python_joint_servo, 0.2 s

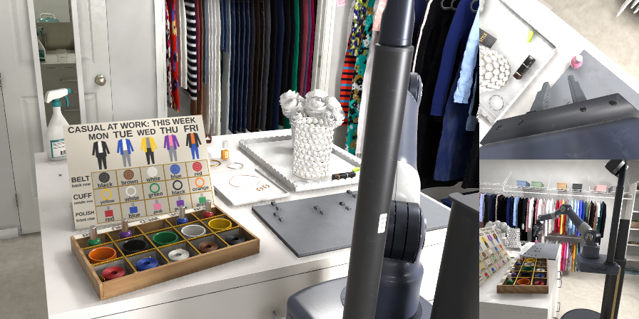R joints 37 59 43 0 53 -3, 631 -429 1040, 33 -25 -91, -56 -83 2, 37. Torso joints 580. Base. Camera -624 626 1592, 86 -37 -34, -39 -92 3
arm.servo_j([0.643, 1.038, 0.753, -0.005, 0.917, -0.047])
arm.gripper.move(0.037)
torso.move(0.580)
base.move(0.000, 0.000, 0.000)

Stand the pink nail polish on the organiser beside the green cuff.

arm.servo_j([0.692, 1.141, 0.570, -0.004, 0.969, -0.019])
